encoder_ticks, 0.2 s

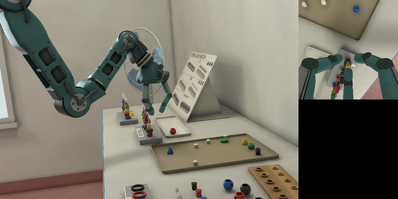R joints -23 19 115 -23 -98 -153, 480 124 908, 1 0 -100, -97 24 -1, 27, tips 0 -22 152, 19 11 153, -19 11 153. Torso joints 661. Base. Camera 182 -1030 1163, 23 96 -18, 96 -25 -9
1784,2261,3354,1782,931,302,27,0,-22,152,19,11,153,-19,11,153,661,0,0,2048

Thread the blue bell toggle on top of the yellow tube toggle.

1852,2229,3340,1788,968,314,27,0,-22,152,19,11,153,-19,11,153,661,0,0,2048
